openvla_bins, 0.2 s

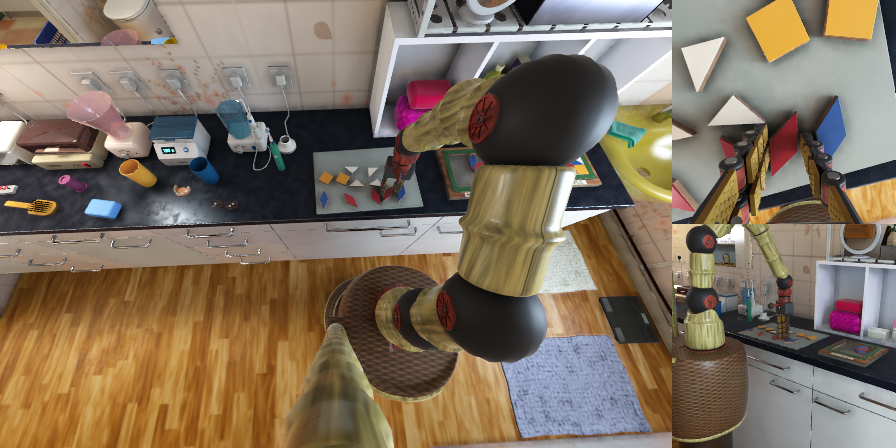R 210 -131 884, 0 36 93, 98 17 -6, 35. Camera 812, 0 -36 -93

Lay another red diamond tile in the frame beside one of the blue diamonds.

128 128 128 128 128 128 52
